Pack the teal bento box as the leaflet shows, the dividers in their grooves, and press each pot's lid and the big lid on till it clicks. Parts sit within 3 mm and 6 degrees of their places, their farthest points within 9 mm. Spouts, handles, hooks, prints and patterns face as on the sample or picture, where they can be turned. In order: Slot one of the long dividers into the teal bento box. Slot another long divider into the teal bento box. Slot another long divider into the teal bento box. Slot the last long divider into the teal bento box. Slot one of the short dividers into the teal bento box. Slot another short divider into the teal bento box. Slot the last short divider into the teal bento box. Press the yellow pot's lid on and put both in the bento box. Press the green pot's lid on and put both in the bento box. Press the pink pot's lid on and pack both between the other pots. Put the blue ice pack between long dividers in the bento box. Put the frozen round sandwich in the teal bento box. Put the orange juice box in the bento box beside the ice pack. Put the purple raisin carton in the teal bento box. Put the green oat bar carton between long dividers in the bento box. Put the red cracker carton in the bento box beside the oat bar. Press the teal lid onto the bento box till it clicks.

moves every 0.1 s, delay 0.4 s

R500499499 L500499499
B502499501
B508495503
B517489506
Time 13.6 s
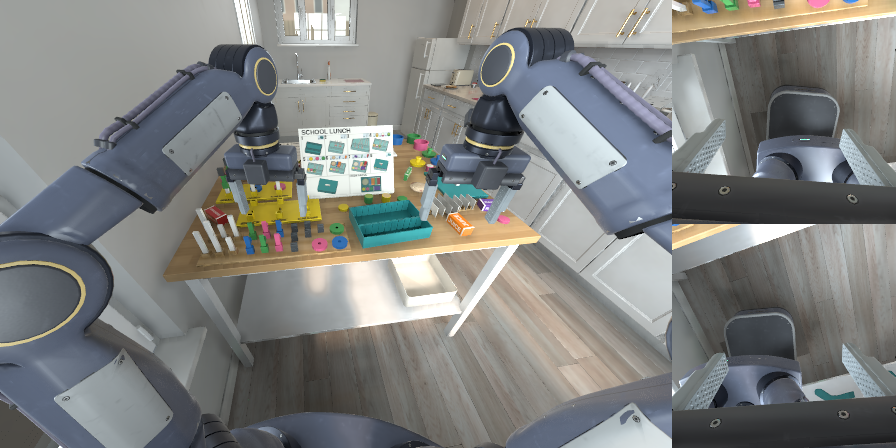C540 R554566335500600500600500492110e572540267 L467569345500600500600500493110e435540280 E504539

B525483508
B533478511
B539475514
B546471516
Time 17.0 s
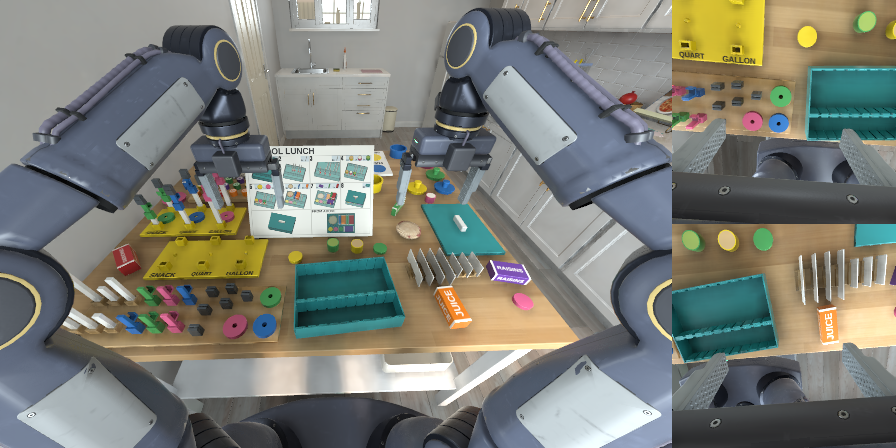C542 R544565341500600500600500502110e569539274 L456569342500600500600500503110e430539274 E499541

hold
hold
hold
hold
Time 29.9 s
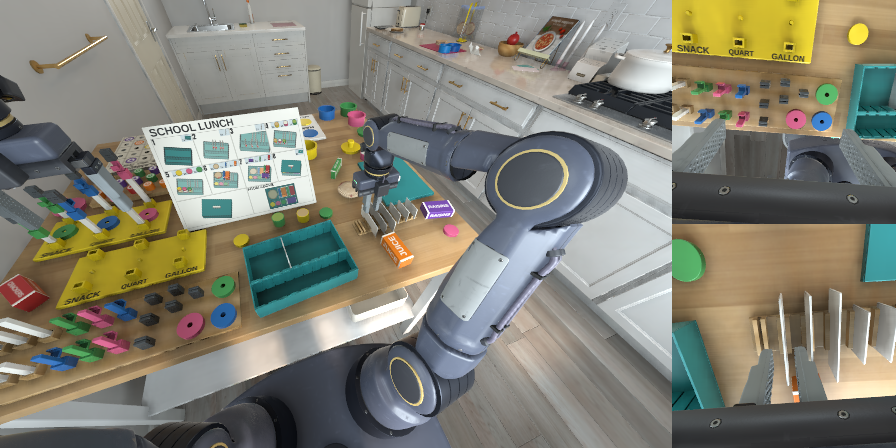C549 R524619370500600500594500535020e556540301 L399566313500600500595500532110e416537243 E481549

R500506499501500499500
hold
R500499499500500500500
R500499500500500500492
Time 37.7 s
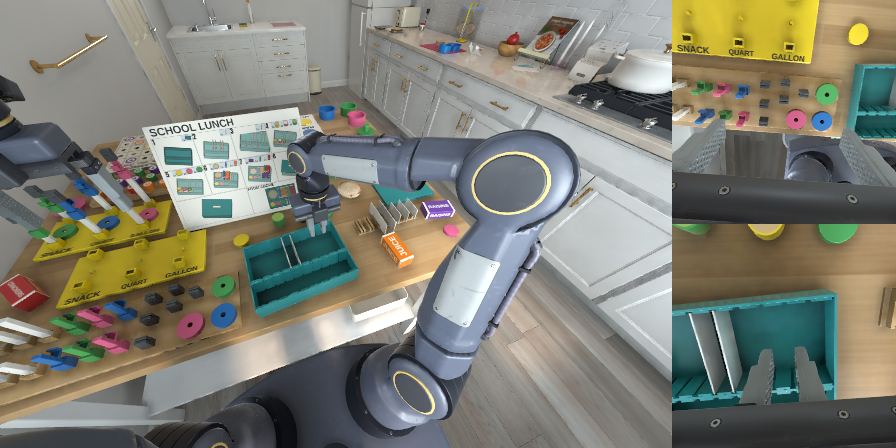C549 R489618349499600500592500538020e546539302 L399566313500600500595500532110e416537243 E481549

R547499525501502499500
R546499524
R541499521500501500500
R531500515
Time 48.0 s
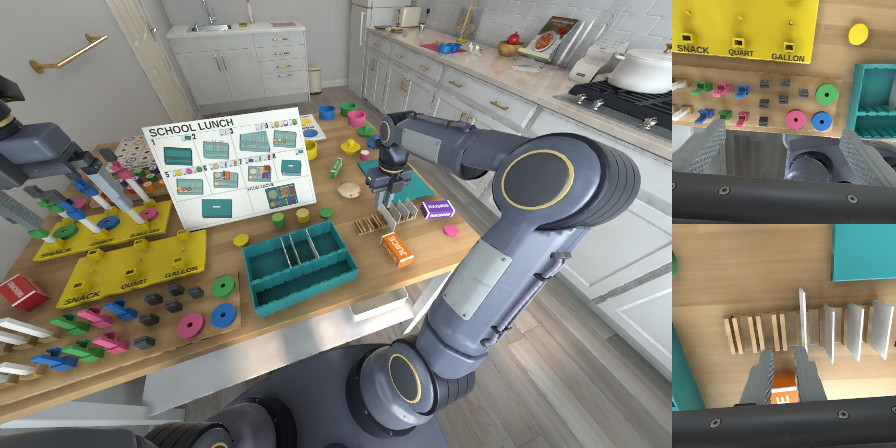C549 R534618373499600500594501535020e558540300 L399566313500600500595500532110e416537243 E481549

hold
hold
R500504499
R500510499
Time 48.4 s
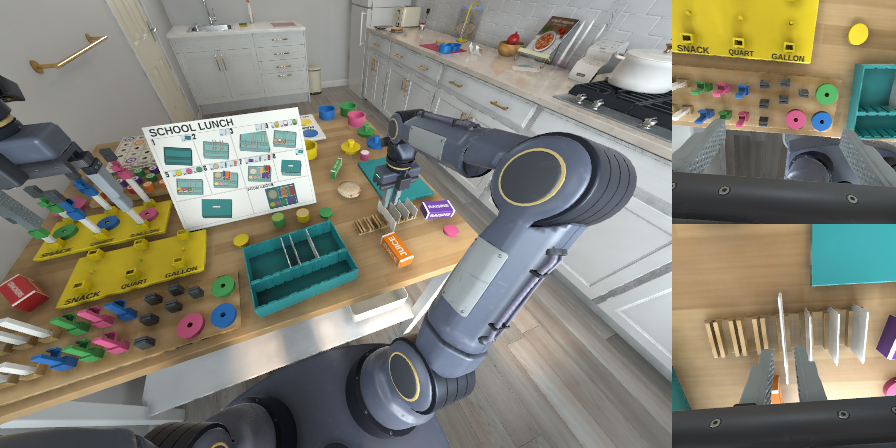C549 R538618375499600500594501535020e559541301 L399566313500600500595500532110e416537243 E481549

R501518499
R501523499500500499500
R500520499
R500514499
R500506499
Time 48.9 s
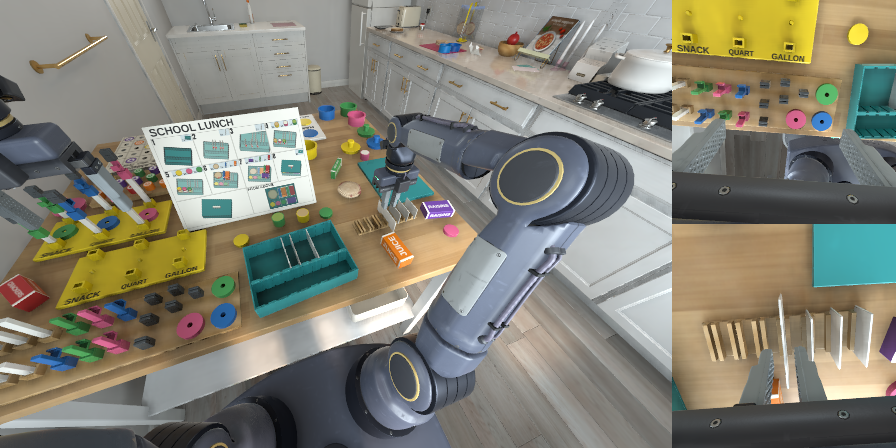C549 R538620375500600500594500535020e559541302 L399566313500600500595500532110e416537243 E481549

hold
hold
R500499500501500500492
hold
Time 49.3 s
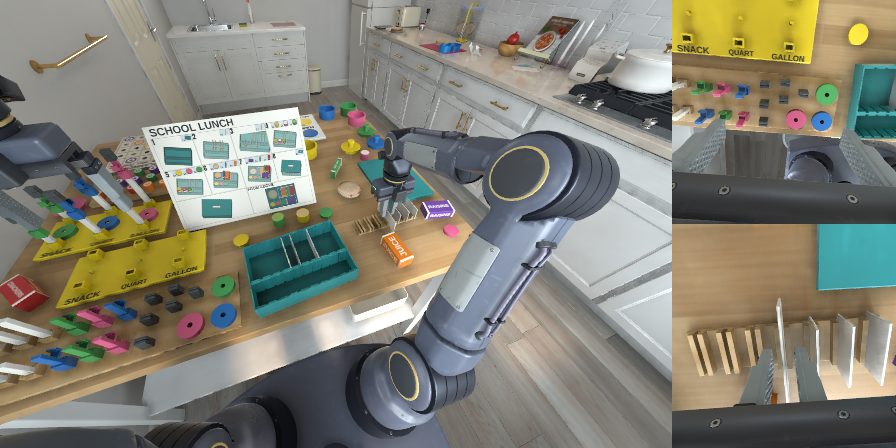C549 R538628375500600500594500535020e558542304 L399566313500600500595500532110e416537243 E481549

hold
hold
R500499499500500500494
R500499499500500500495
R500499499500500500497
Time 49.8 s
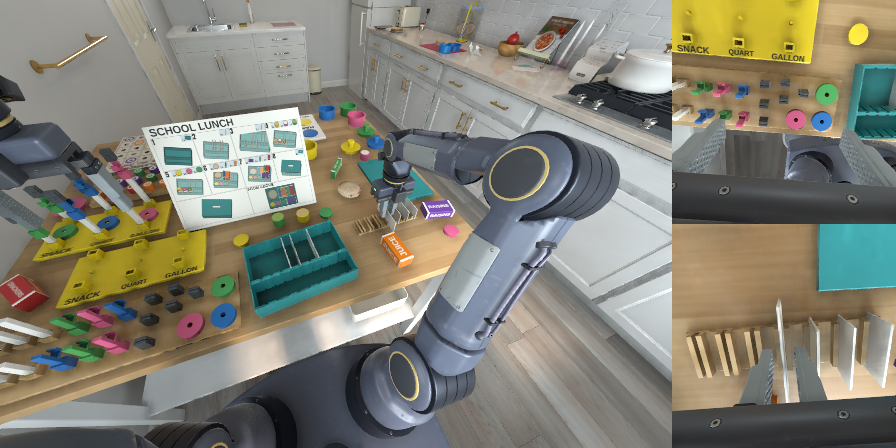C549 R538629375501600501594499535020e558542304 L399566313500600500595500532110e416537243 E481549

hold
R501499499500500500497
hold
hold
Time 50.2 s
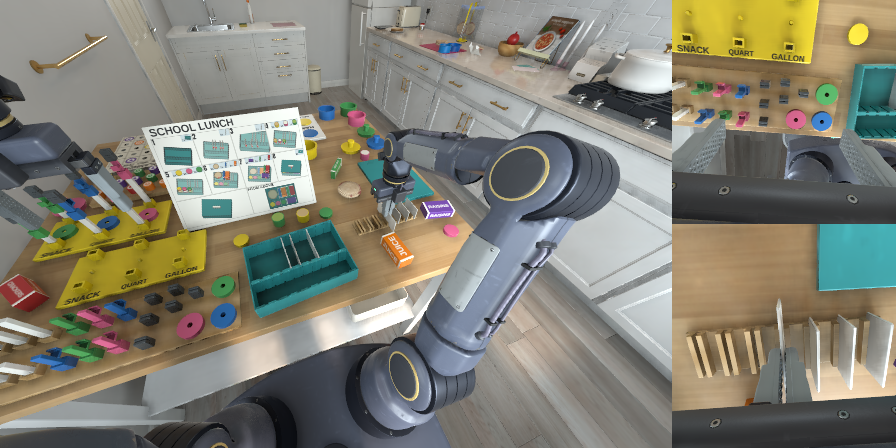C549 R538629375501600501594499535004e558542304 L399566313500600500595500532110e416537243 E481549

hold
R500494499
R500487499
R500476499
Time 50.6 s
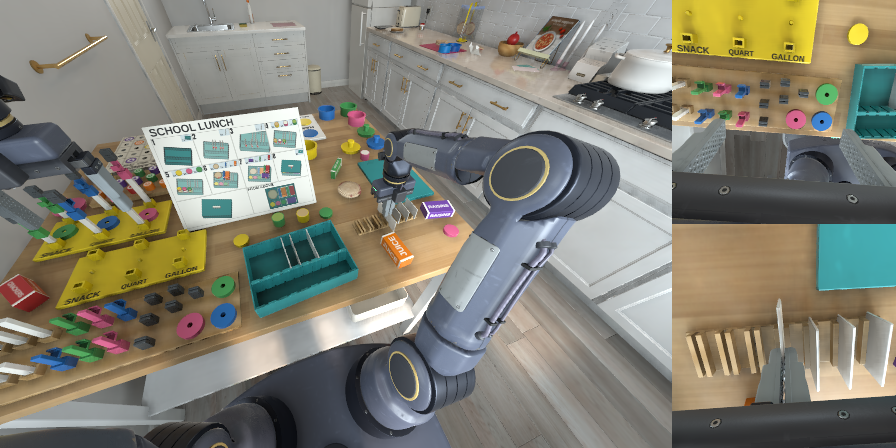C549 R538629375501600501594499535002e558542304 L399566313500600500595500532110e416537243 E481549

R499469498
R494469496
R487474492
R475481486
R464488479501499501500
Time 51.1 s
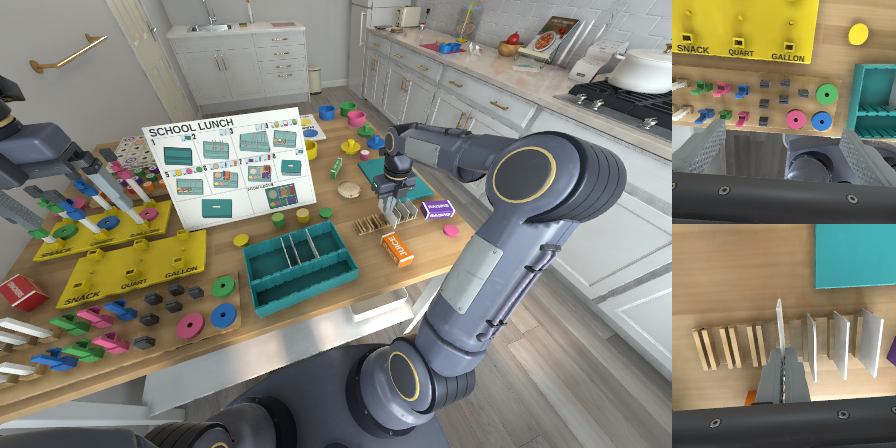C549 R538624375501600501594499535002e558541303 L399566313500600500595500532110e416537243 E481549

R457494475502498501500
R455497473502498501500
R454499473502499501500
R454500474502499501500
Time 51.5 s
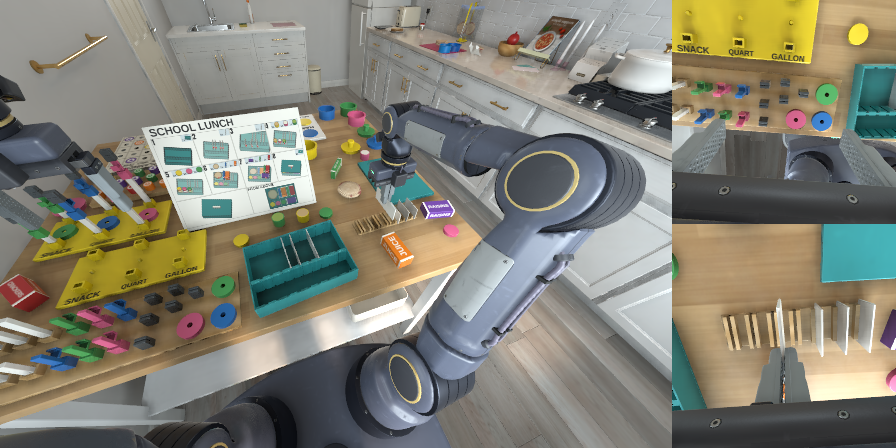C549 R532613372501600501594499535002e558540299 L399566313500600500595500532110e416537243 E481549

R455500474502498501500
R455501474
R460503477501499501500
R466505480
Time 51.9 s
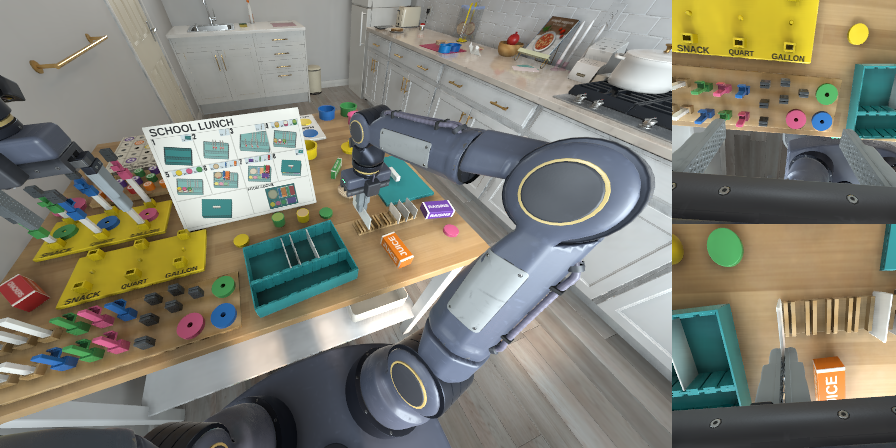C549 R516611363500600503593499537002e557538295 L399566313500600500595500532110e416537243 E481549

R478506486
R488507492500500501500
hold
R500501498
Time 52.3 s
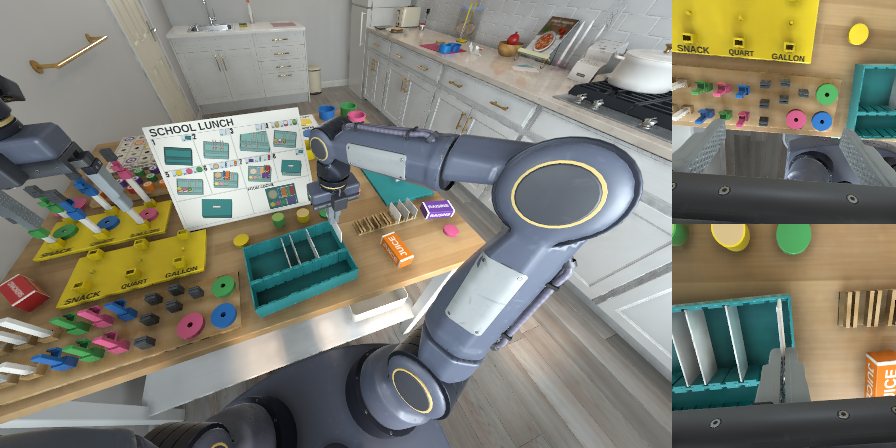C549 R497612352499600506592499539002e553538296 L399566313500600500595500532110e416537243 E481549

R501500499
hold
hold
R500502500500499500500
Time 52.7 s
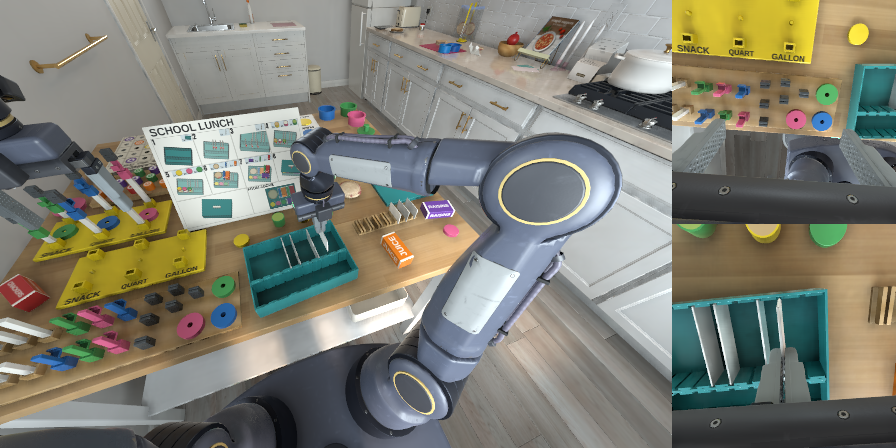C549 R488615347498600506592499539002e550538298 L399566313500600500595500532110e416537243 E481549

R500505500
R501505499
R501504499
R501503499
R501503498
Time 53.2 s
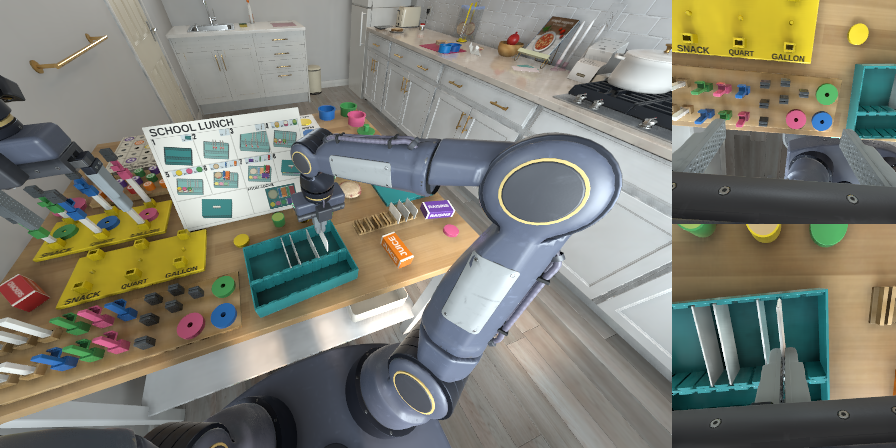C549 R488615347498600506592500539002e550538298 L399566313500600500595500532110e416537243 E481549

R501502498
R501502498
R501503499
R501505499499500500500
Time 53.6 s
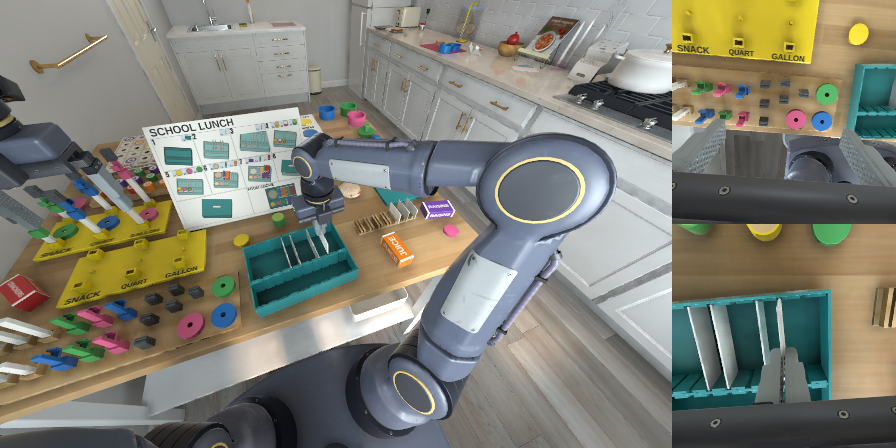C549 R488617347498600506592500540002e550538298 L399566313500600500595500532110e416537243 E481549

R500509500498500499500
R500513500497500499500
R501516499497500499500
R501516499497500499500
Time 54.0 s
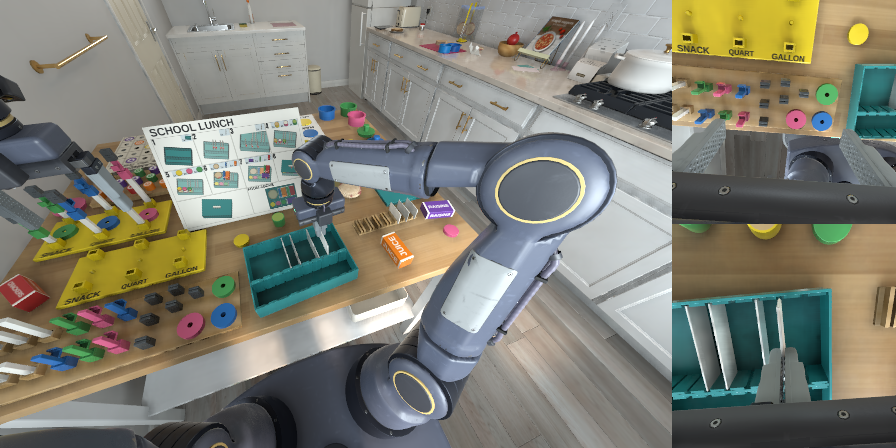C549 R488618347498600506592500540002e550538298 L399566313500600500595500532110e416537243 E481549

R501517498
R501517498
R501515498
R501511498
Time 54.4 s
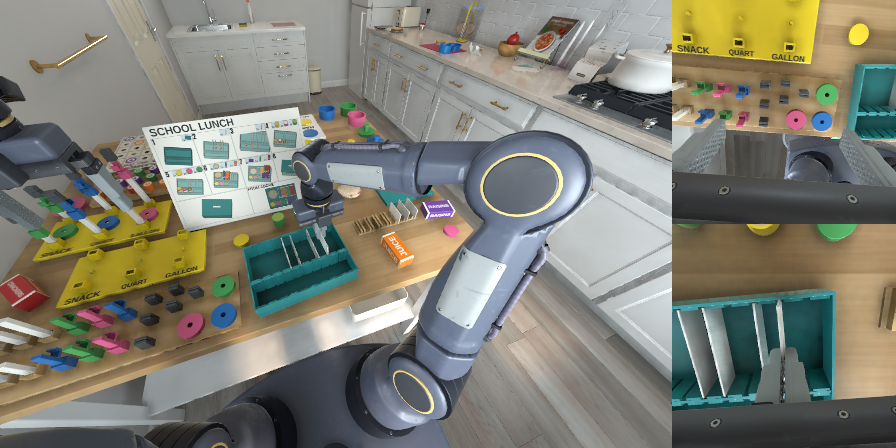C549 R488622347499600502592500540002e548539301 L399566313500600500595500532110e416537243 E481549

R501509498
hold
hold
hold
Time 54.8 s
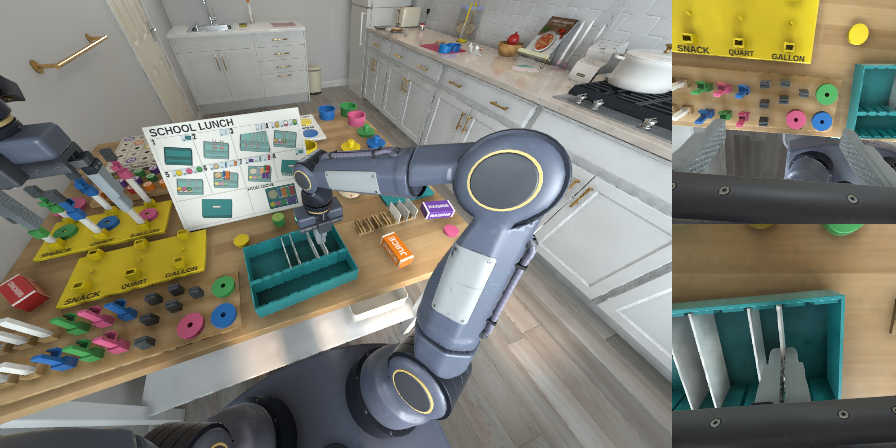C549 R488627347500600501592500540002e546539303 L399566313500600500595500532110e416537243 E481549

R501504499498500499511
hold
hold
hold
hold
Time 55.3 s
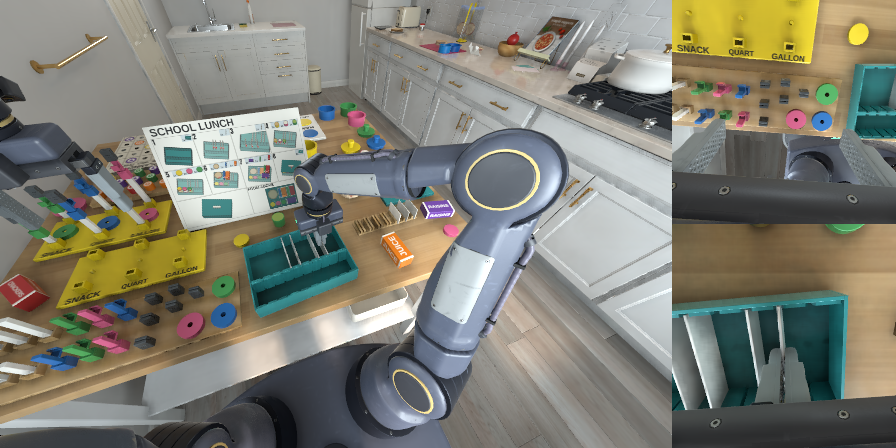C549 R488629348499600502592500540002e546539304 L399566313500600500595500532110e416537243 E481549

R500499498
R500496498
R500492499
R502484500501500500507
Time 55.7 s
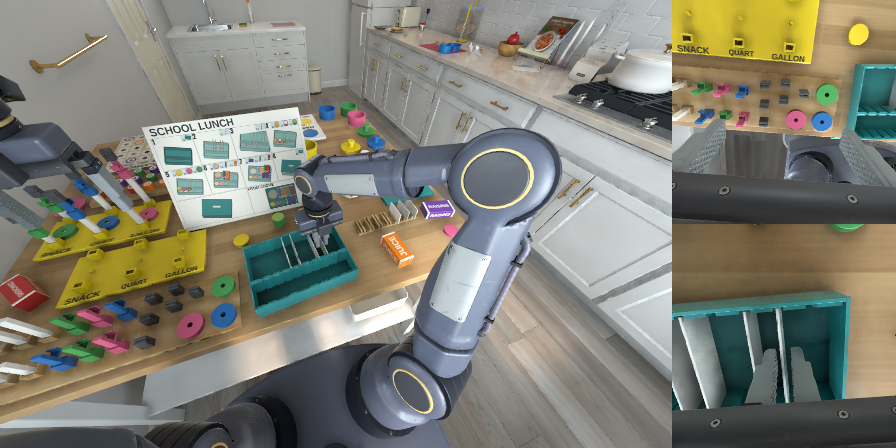C549 R488631347500600500592500540013e545540304 L399566313500600500595500532110e416537243 E481549

R504477501
R513475506500500500500
R525480512
R536487518500501500500
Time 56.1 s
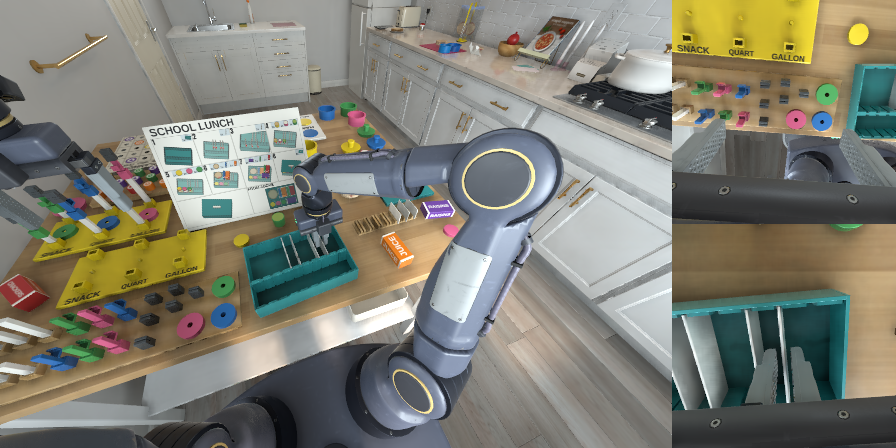C549 R488630347500600500592500540013e545540304 L399566313500600500595500532110e416537243 E481549

R543493522500502500500
R545497523500502500500
R547499524500502500500
R546499523
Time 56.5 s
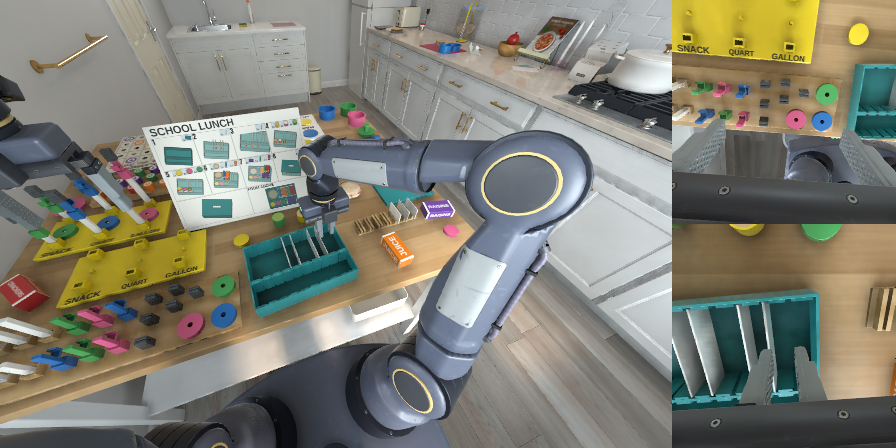C549 R493620350500600500592500540020e550539301 L399566313500600500595500532110e416537243 E481549

R546499523500502500500
R546499523
R545499523500502500500
R543500522
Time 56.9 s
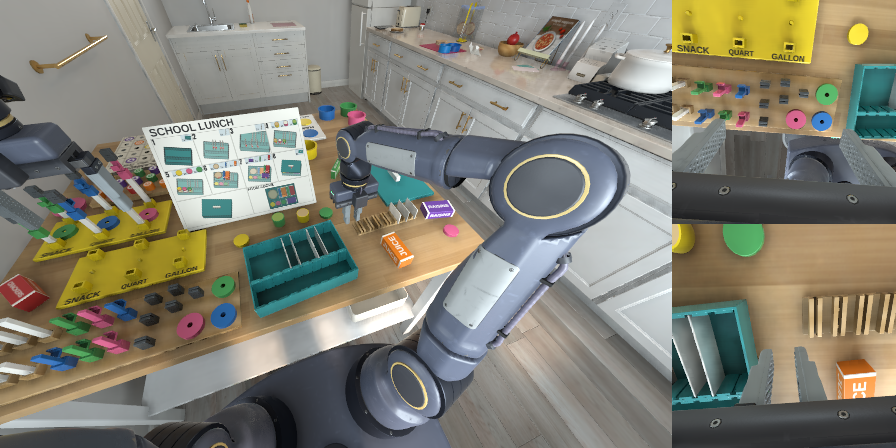C549 R512618360500600500593500537020e556539298 L399566313500600500595500532110e416537243 E481549

R538500519501501499500
R530499515
R519499509
R511499505
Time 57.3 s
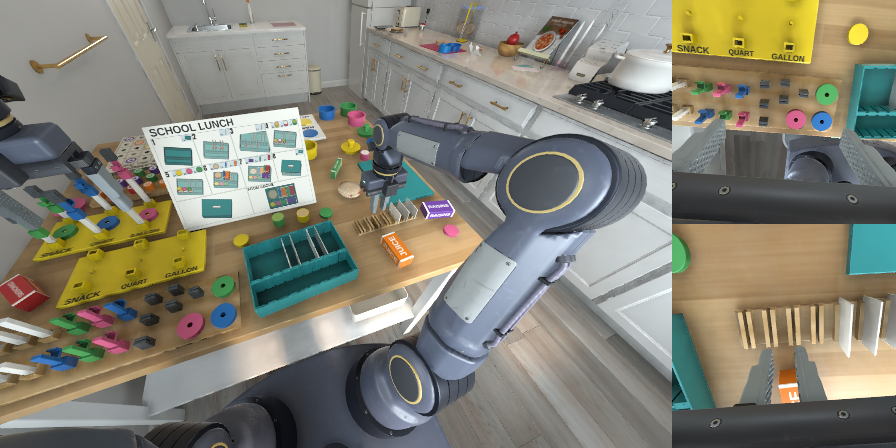C549 R529618369499600500593501536020e559540299 L399566313500600500595500532110e416537243 E481549

hold
hold
hold
hold
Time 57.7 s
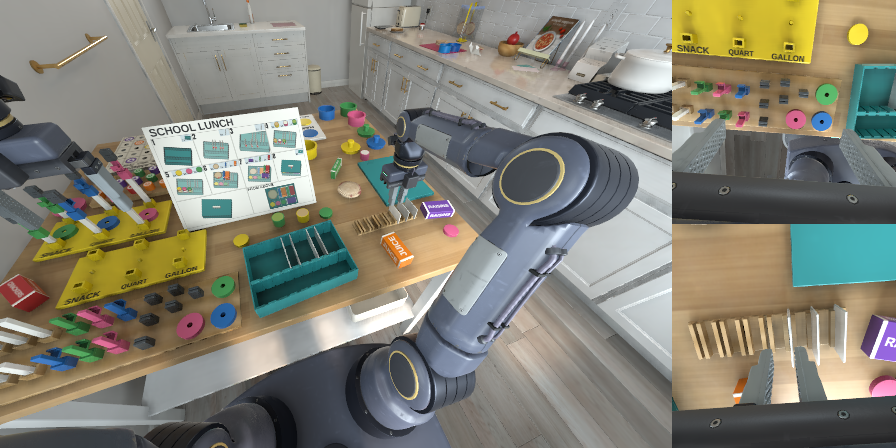C549 R544618377500600500594500534020e560541302 L399566313500600500595500532110e416537243 E481549

R500505499
R500511499
R500519500
R500523500
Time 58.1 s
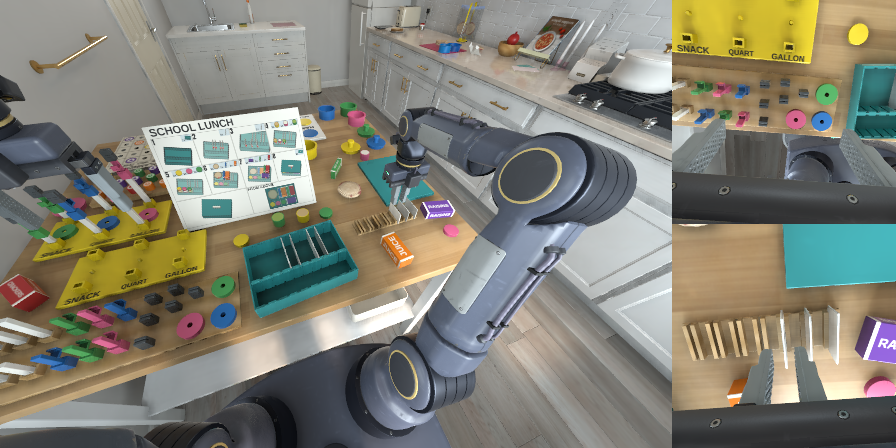C549 R545618377500600501594500534020e560541302 L399566313500600500595500532110e416537243 E481549

R500520499499499500500
R501513499
hold
R500501499
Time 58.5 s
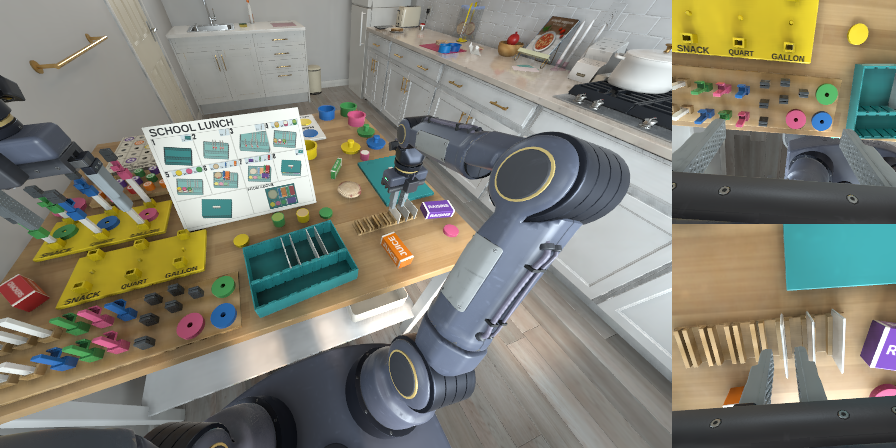C549 R545624378500600500594500534020e559542303 L399566313500600500595500532110e416537243 E481549

hold
R500499499501500500492
hold
hold
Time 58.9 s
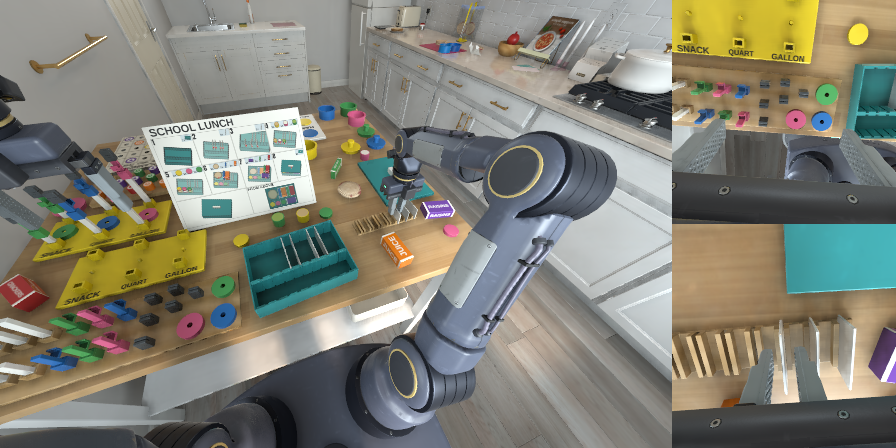C549 R545629378500600500594500535020e559543306 L399566313500600500595500532110e416537243 E481549

R500500499500500500495
hold
R500499499500500500497
R500499499
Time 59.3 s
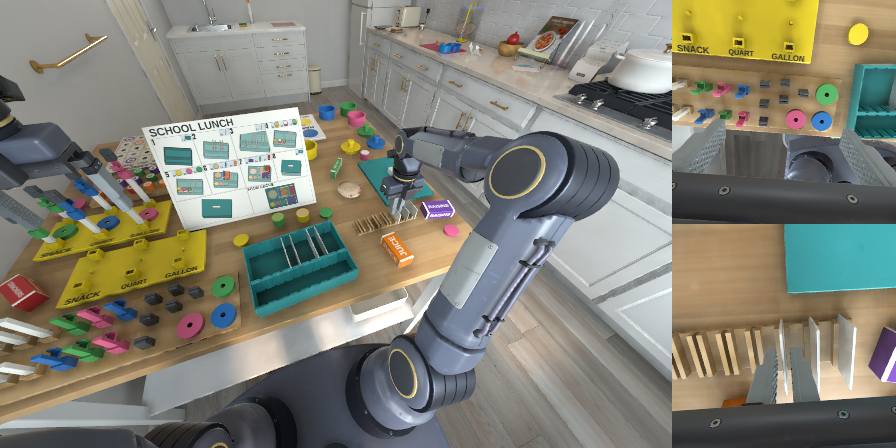C549 R545629378500600500594500535012e559543305 L399566313500600500595500532110e416537243 E481549

hold
hold
hold
R500494499
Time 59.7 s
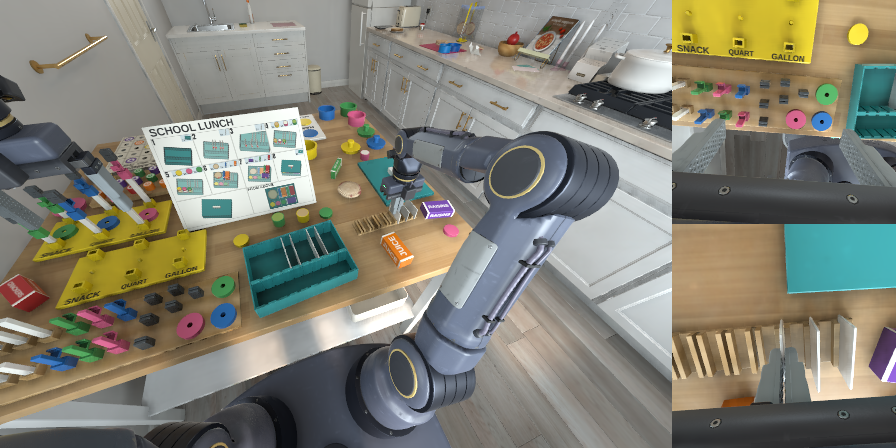C549 R545629378500600500594500535002e559543305 L399566313500600500595500532110e416537243 E481549

R500487499
R500475499
R499467499
R493467494
R486473487
R475482478
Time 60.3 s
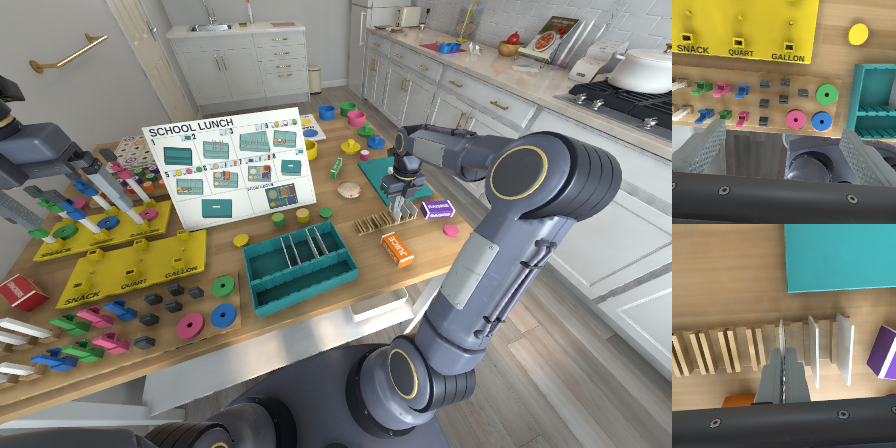C549 R545627378500600500594500535002e559542305 L399566313500600500595500532110e416537243 E481549

R465490471501500501500
R460496467
R459498466501499501500
R458499465501499501500
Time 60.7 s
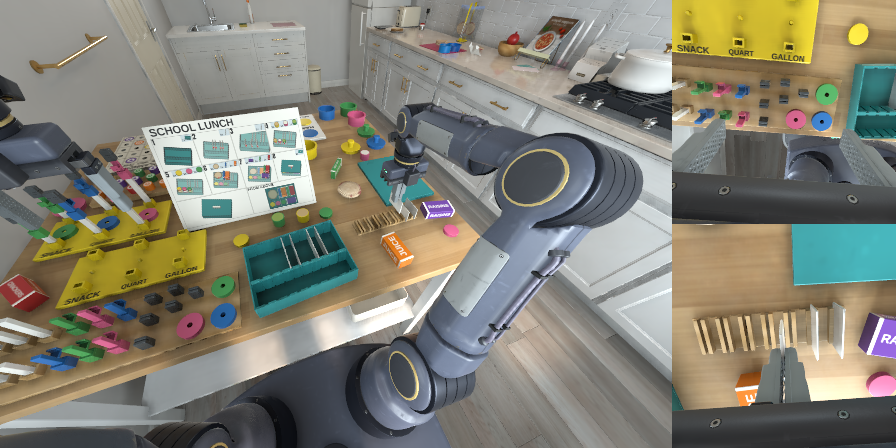C549 R542614375500600500594500535002e560541300 L399566313500600500595500532110e416537243 E481549

R458499465502499501500
R458499465502499501500
R459500465501499501500
R458500465501499501500
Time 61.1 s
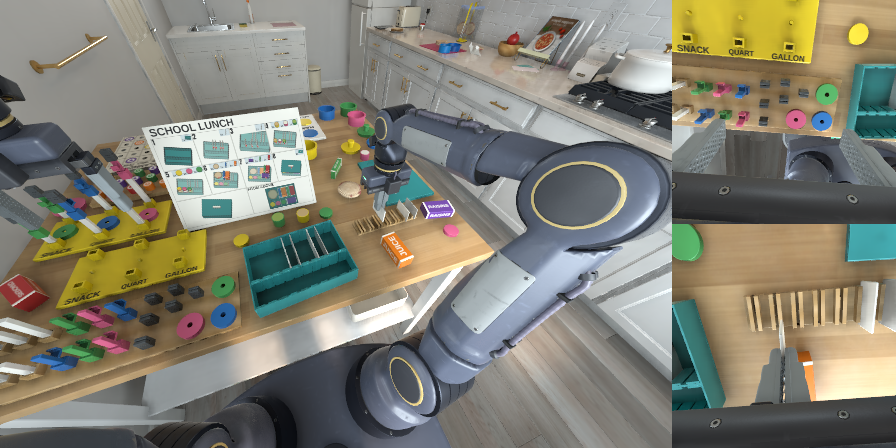C549 R526612363500600502593500536002e560538292 L399566313500600500595500532110e416537243 E481549

R459499466502499501500
R459499466502499501500
R459500466501499502500
R458500465501499502500
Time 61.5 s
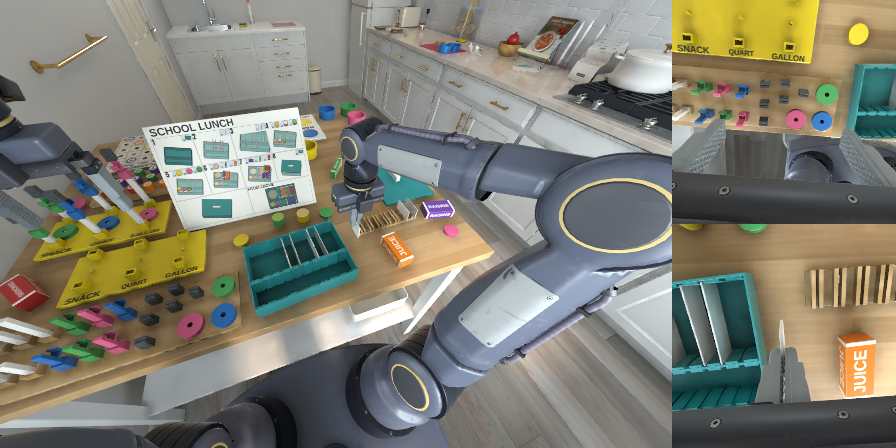C549 R510611350499600505593499537002e561537289 L399566313500600500595500532110e416537243 E481549

R458499465502499501500
R458500465502499501500
R459501466501499501500
R464503469
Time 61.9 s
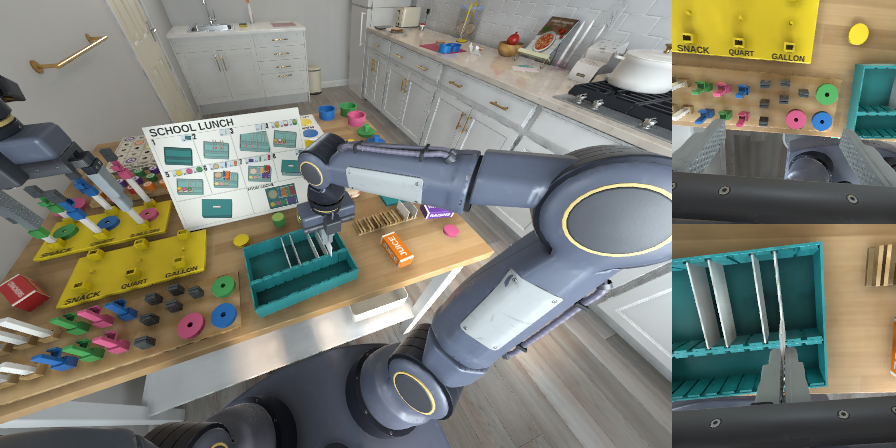C549 R491612334497600507592500538002e557537290 L399566313500600500595500532110e416537243 E481549

R470505475
R479506482
R489507490
R496504495501500501500
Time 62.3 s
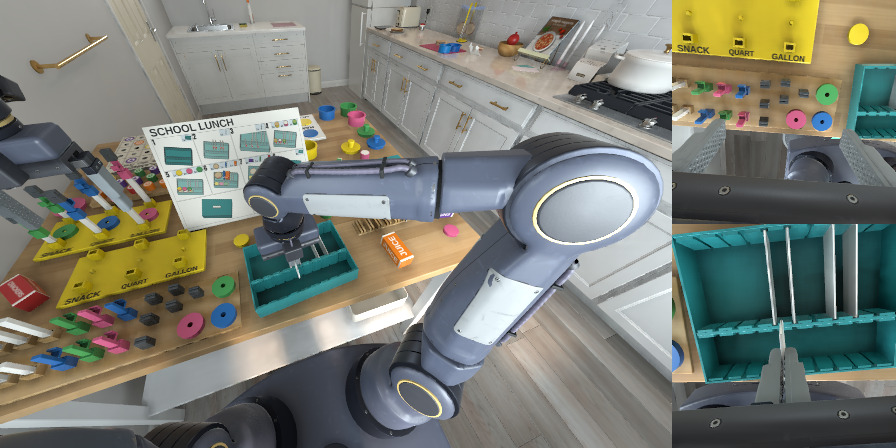C549 R472612319496599510592500539002e548536293 L399566313500600500595500532110e416537243 E481549

R500501498
hold
hold
hold
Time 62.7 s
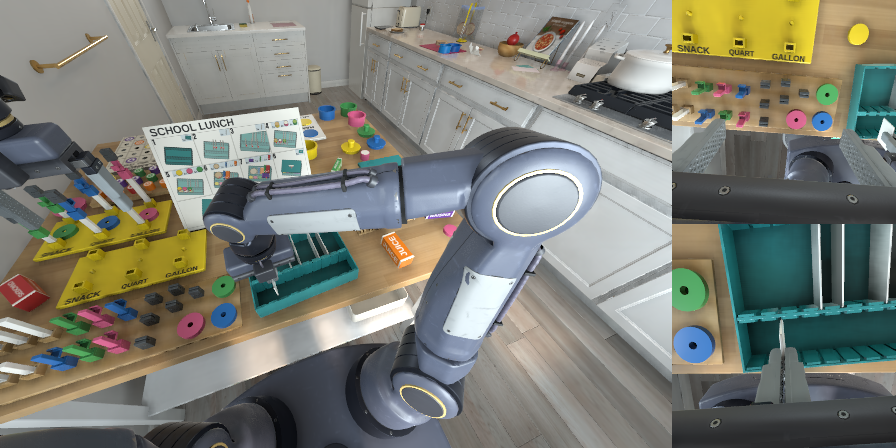C549 R463614312496599510592500539002e540536295 L399566313500600500595500532110e416537243 E481549

hold
R501500500
hold
hold
hold
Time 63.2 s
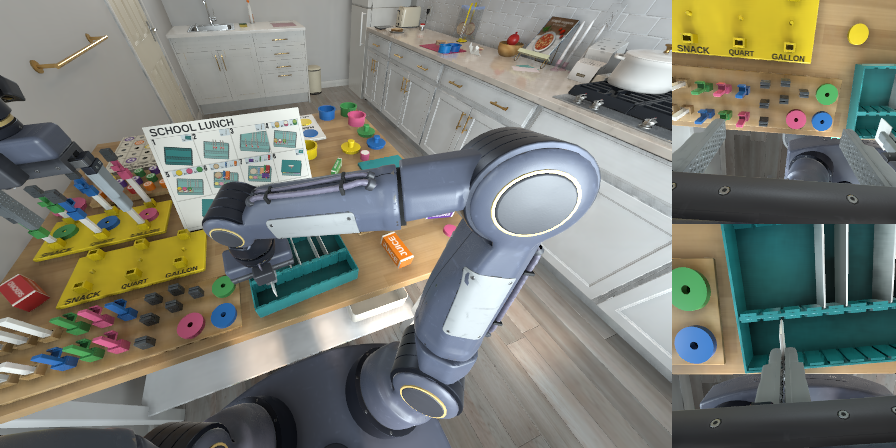C549 R463615311495599510592500539002e540536295 L399566313500600500595500532110e416537243 E481549

R501503499
R501506499500499500500
R501506499
R501504499
R501503498
R501502498
R501502499
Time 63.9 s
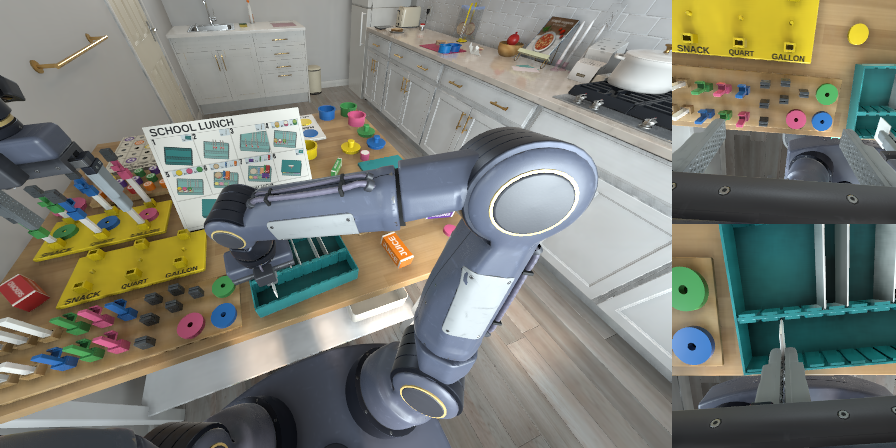C549 R463616311496599510592500540002e540536296 L399566313500600500595500532110e416537243 E481549

R501502499
R501503499499500500500
R501504499498500499500
R501507500496500498500e495503510
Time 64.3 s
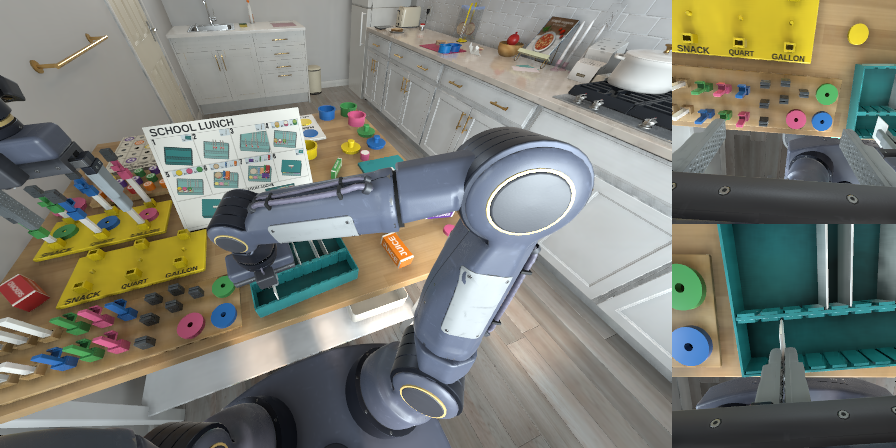C549 R463618311496599510592500540002e540536296 L399566313500600500595500532110e416537243 E481549

R500510501494500498500
R500513501494500497500
R501515500495500497500
R501517500497500498500
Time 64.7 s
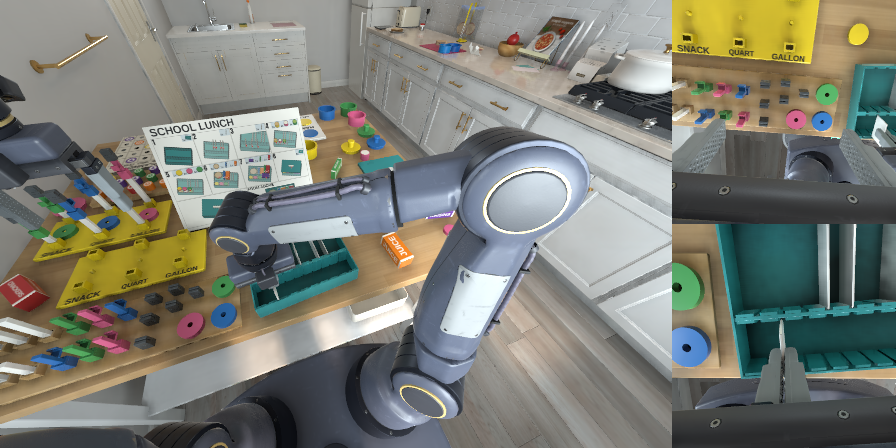C549 R463619311496599510592500540002e539536296 L399566313500600500595500532110e416537243 E481549

R501517499
R501514499
R501511499
R501507499
